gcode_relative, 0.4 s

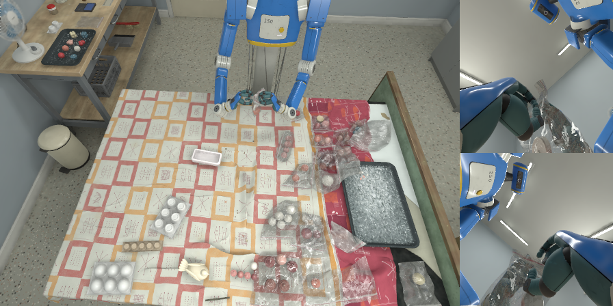R 480 -90 983, -1 100 0, 0 0 100, 16, tips 17 25 106, 17 69 107, 6 43 75. L 480 -72 985, 2 -100 0, 0 0 -100, 0, tips 17 -43 104, 20 -55 106, 6 -45 63. Base. Camera 1497 -142 2072, -51 -4 -86, -7 100 -1

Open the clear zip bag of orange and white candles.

T1 G91 G1 X-0.4 Y17.5 Z0.1 A0.0 B0.0 C0.0 S16.4
